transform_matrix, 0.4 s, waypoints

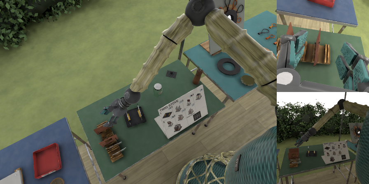R 824 4 166, 52 55 -65, 73 -69 1, 70. Base. Camera 438 225 1042, 29 -44 -85, -89 -44 -7
matrix: 0.444 0.727 0.524 0.824 0.477 -0.687 0.548 0.004 0.758 0.006 -0.652 0.166; gripper: 0.070
base: 0.000 0.000 0.000

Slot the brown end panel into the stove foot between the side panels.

matrix: 0.378 0.813 0.442 0.842 0.529 -0.582 0.618 0.027 0.760 0.000 -0.650 0.165
